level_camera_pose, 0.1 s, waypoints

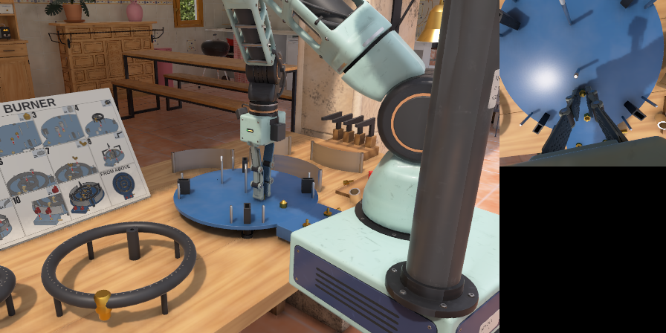R 29 401 948, -1 100 0, 61 1 79, 14. Base. Camera 462, 0 34 94, 100 0 0
R507600487499600500561501579014 B500500500

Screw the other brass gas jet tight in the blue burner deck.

R507600487500600500591500542000
